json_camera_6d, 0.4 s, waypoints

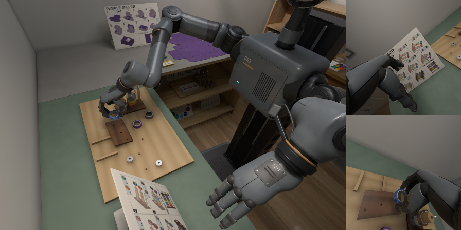R -246 -6 747, -6 70 71, -100 -3 -5, 37, tips 17 18 123, 26 73 125, 6 71 124, -13 40 60. L 138 174 390, -5 70 71, 90 -28 34, 96, tips 17 13 122, 29 -106 123, 6 -107 125, -18 -107 121. Base. Camera 660, 5 -70 -71
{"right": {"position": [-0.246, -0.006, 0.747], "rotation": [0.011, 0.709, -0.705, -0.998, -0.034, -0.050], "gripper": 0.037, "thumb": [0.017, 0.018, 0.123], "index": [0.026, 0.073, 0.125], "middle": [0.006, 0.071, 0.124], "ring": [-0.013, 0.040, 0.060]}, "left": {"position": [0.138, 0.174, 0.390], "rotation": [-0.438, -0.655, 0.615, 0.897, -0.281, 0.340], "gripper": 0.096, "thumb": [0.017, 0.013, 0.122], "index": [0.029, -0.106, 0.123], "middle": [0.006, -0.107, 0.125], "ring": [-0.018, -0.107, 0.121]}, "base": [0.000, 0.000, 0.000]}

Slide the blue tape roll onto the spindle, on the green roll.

{"right": {"position": [-0.221, -0.099, 0.792], "rotation": [-0.037, 0.711, -0.702, -0.998, -0.062, -0.010], "gripper": 0.023, "thumb": [0.018, 0.030, 0.121], "index": [0.026, 0.068, 0.124], "middle": [0.006, 0.065, 0.123], "ring": [-0.013, 0.041, 0.058]}, "left": {"position": [0.138, 0.173, 0.390], "rotation": [-0.439, -0.655, 0.616, 0.897, -0.280, 0.342], "gripper": 0.096, "thumb": [0.017, 0.013, 0.122], "index": [0.029, -0.106, 0.123], "middle": [0.006, -0.107, 0.125], "ring": [-0.018, -0.107, 0.121]}, "base": [0.000, 0.000, 0.000]}
